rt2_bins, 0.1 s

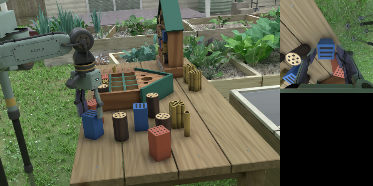R 527 -288 92, 0 0 -100, -82 57 0, 60. Base. Camera 638 -1190 505, 6 93 -37, 99 -9 -7

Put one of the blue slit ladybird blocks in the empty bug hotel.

0 128 128 128 128 128 127 212 128 128 128
